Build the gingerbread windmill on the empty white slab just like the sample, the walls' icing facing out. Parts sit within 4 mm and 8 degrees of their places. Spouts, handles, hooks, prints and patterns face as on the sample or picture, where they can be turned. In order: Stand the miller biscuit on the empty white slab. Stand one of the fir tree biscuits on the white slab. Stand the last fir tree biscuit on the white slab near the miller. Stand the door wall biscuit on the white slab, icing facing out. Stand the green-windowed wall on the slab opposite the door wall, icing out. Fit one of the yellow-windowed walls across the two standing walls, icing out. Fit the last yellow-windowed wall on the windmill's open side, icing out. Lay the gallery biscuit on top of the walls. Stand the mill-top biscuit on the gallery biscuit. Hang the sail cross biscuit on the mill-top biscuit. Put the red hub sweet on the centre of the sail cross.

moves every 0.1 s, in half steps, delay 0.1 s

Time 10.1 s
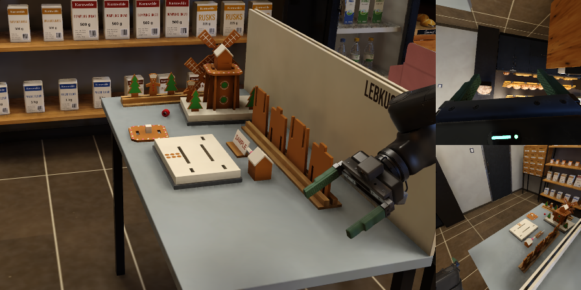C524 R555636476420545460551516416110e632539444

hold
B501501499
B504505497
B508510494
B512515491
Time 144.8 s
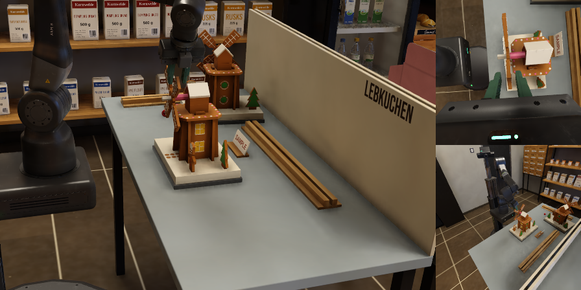C524 R478626631487590542595500531027e402539624

R465492600502510501500
R466500605504514501500
R472506604504516501500
R480508606502516501500
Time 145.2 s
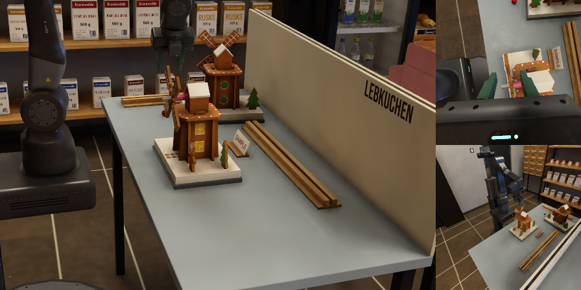C524 R472625653491590543598500522048e391538625

R491508609502516501500
R502508608504516501500
R515508607504516499500
R525508606504516499500
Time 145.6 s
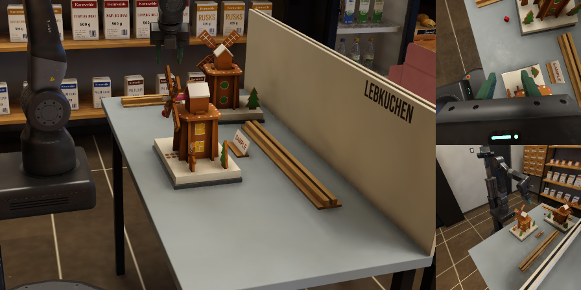C524 R471627676495589545600500510048e390538624

R535512603504516501500
R544522599502516501500
R543544588502516499500
R536566574504516499500
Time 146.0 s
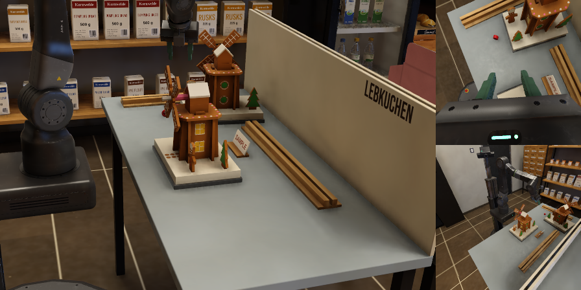C524 R478631698501589547600500498048e401539632

R531582556504516499500
R524596542502516499500
R517604529502516499500
R512606518502516499500
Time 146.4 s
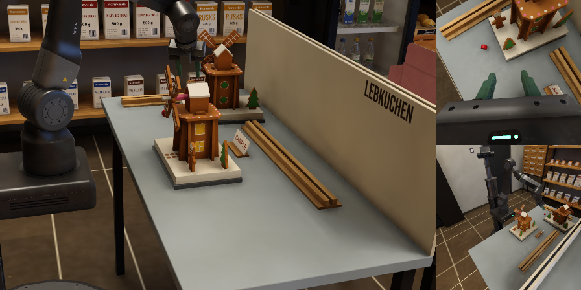C524 R484650710507588548599500486048e413542644

R510604511502516499500
R507600506502514499500
R503584503502510501500
R500566500
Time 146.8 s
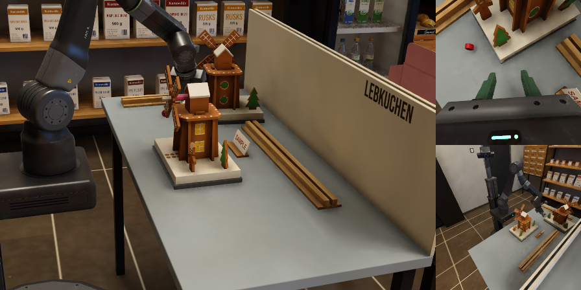C524 R486672713512587548597500476048e425548655

R499542498
R499522498
R499508498
R499502498
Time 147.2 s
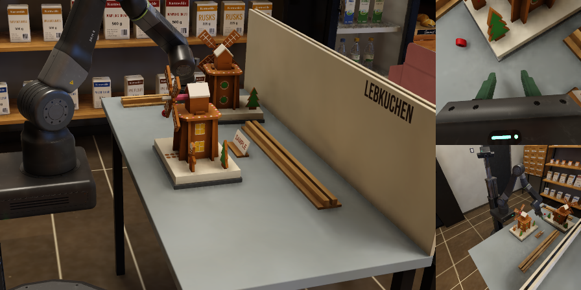C524 R486681713512587548597500475048e431553660

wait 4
R499498498
hold
R499498498
hold
hold
B498503500
B493513499
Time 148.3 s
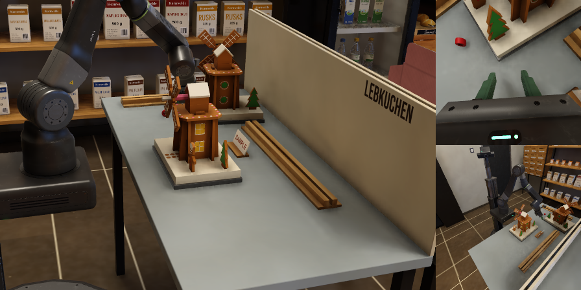C524 R486681713512587548597500475048e431553660

B485527498
B479539498
B475546498
B474548498
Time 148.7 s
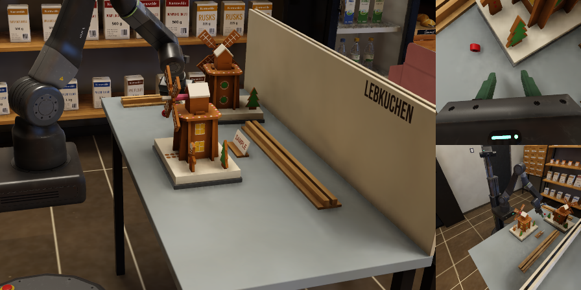C524 R476681722513587548597500474048e423553668

B475544498
R501498498 B479536498
B486525498
B494512499
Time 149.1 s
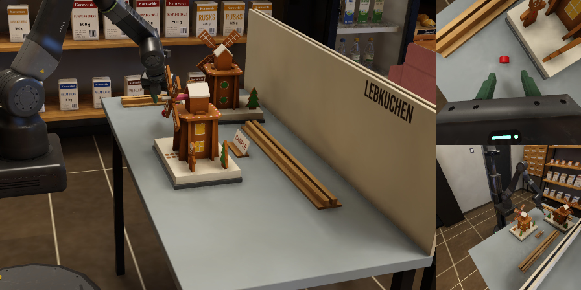C524 R461681736513587548596500473048e407553682

hold
hold
hold
hold
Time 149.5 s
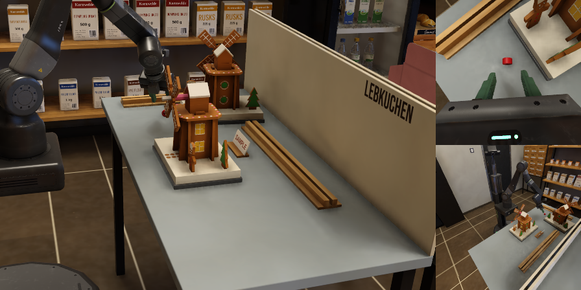C524 R460681736513587548596500473048e404553684

hold
hold
R498500501500506500497
R497504505500512500496
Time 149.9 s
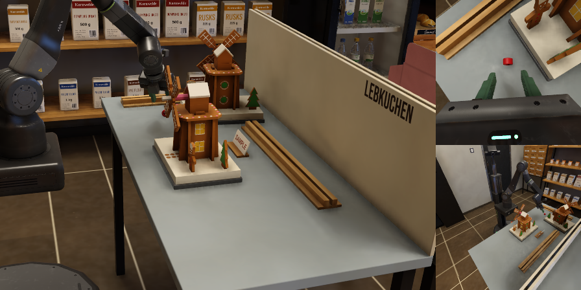C524 R460681737513587548596500473048e404553685

R498524516501512498500
R503544526501510498500
R508554531
R511554530
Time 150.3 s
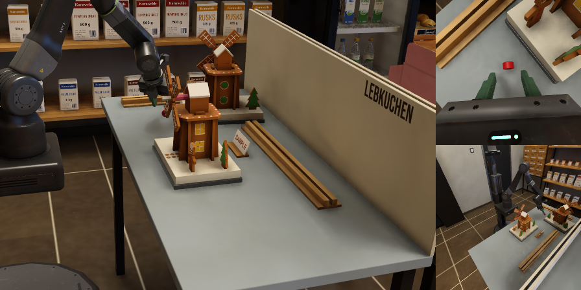C524 R461689742518587547594500465044e408558692

R508542523500500500497
R503526513
R501510504502500501497
hold
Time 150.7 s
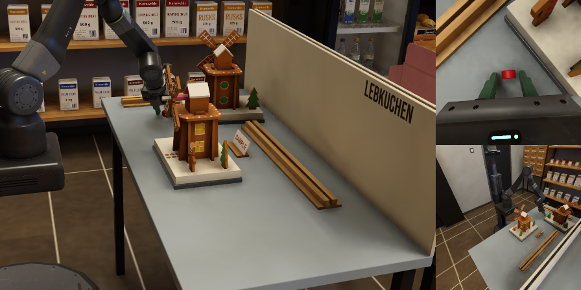C524 R462696746517587547594500465038e412563697

R499498498500500500497
hold
R499498498501500498497
hold
